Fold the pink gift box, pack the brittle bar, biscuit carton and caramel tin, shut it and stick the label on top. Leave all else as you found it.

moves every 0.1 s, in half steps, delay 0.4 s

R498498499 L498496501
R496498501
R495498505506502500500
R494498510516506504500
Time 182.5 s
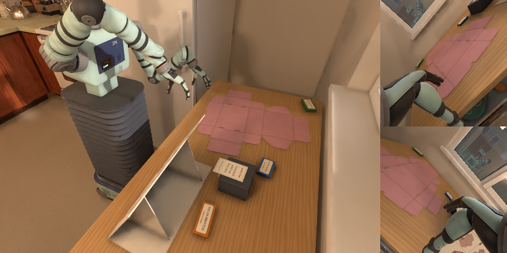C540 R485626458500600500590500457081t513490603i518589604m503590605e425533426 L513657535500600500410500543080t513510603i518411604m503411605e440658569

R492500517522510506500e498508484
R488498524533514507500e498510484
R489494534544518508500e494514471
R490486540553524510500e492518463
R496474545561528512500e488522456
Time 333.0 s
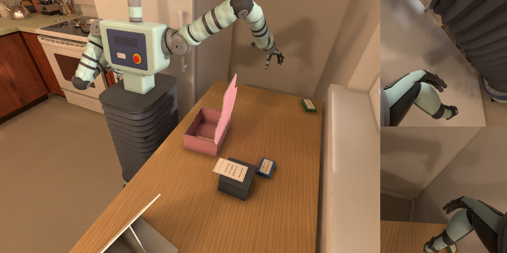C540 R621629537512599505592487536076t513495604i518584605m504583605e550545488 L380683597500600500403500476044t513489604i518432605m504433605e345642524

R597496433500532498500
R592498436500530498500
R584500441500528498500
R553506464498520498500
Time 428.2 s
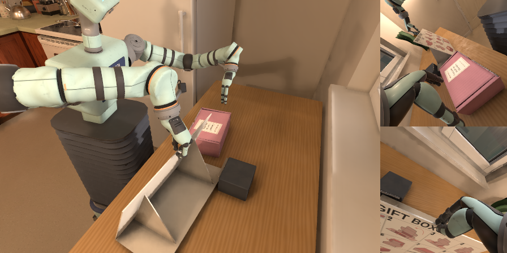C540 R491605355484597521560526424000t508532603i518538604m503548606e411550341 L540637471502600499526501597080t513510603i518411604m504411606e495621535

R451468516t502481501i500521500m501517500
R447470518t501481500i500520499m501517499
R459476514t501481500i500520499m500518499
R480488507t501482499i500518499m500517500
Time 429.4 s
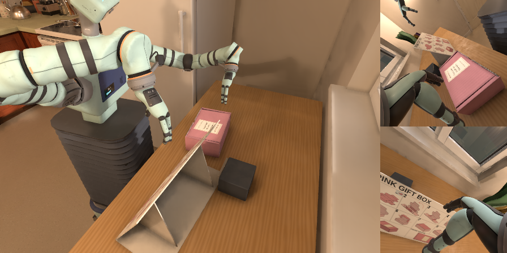C540 R479592360483597520562526426081t513491603i518587605m503588605e402547341 L540637471502600499526501597080t513510603i518411604m504411606e495621535

R553526518500480498500t500513500i500489500m500488500
R555522518500480498500t500507500i500488500m500489500
R557522518500482498500t500504500i500490500m500495500
R557522518500484498500t500503500m500496500
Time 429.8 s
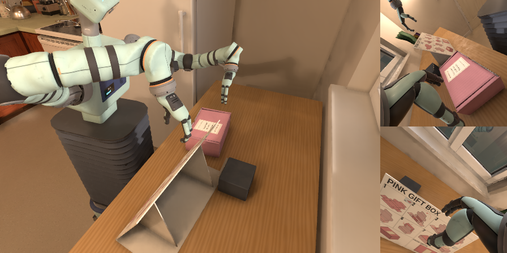C540 R492599364480596517572527436053t513508604i518574605m504573605e413547344 L540637471502600499526501597080t513510603i518411604m504411606e495621535

R553520518500484498500t500503500i500498500m500499500
R529524513t499500500i500498500m500498500
R502528508t500504500i500495500m500495500
R488530505t500504500
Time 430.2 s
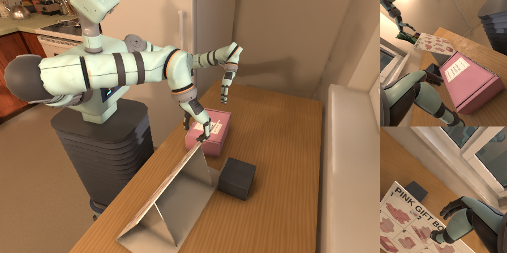C540 R505604368477596514580527447035t513515605i518562605m504563605e425550347 L540637471502600499526501597080t513510603i518411604m504411606e495621536

R488530503t500505500m500496500
R490530504t500507499i500495499
R492528506t500502500i500499500
R494516504i500501500
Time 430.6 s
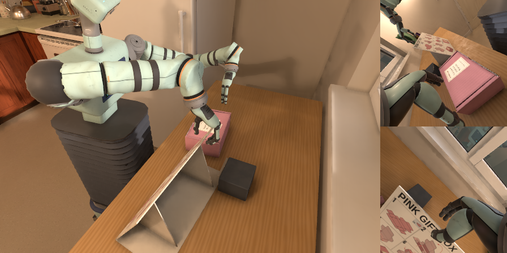C540 R508611370477596513582526450027t513519605i518558605m504559605e428553348 L540637471502600499526501597080t513510603i518411604m504411606e495621536

hold
hold
Rt500502500i500497500m500497500
Rt500505500i500495500m500495500
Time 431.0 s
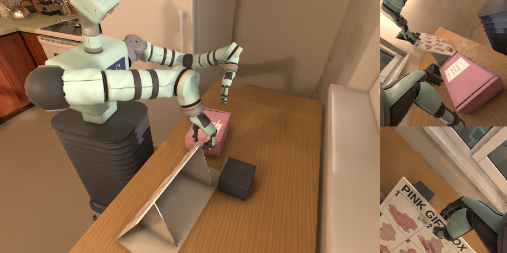C540 R506617371478597513583526450021t513523604i518555605m504557605e429555346 L540637471502600499526501597080t513510603i518411604m504411606e495621536

Ri500495500m500495500
Rt500505500i500495500m500495500
Rt500505500i500495500m500495500
Ri500495500m500495500
Rt500505500i500494500m500495500
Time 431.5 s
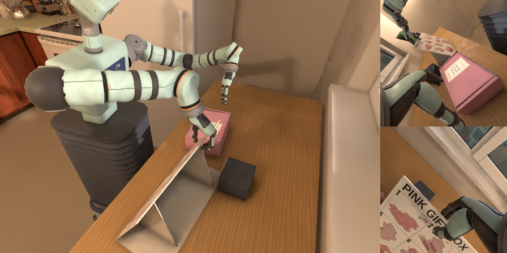C540 R506617371478597514583526450016t513525605i518553605m504554605e428555346 L540637471502600499526501597080t513510603i518411604m504411606e495621536

Rt500505500i500494500m500495500
Rt500505500i500499500m500499500
Rt500501499i500497499m500499499
Rt501509496i499493497m500496498
